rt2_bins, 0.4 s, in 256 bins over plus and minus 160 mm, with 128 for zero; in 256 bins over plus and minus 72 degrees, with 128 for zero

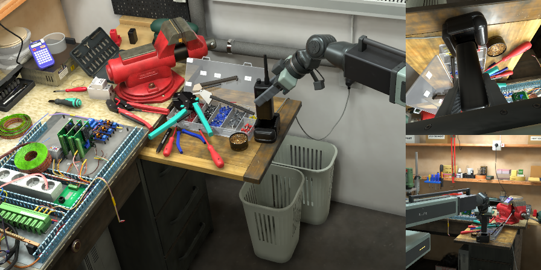R 271 776 139, -9 70 -71, -99 -13 -1, 37. Camera -1149 160 1255, 67 40 -62, 41 -90 -12

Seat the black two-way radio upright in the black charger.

0 128 128 125 128 128 128 255
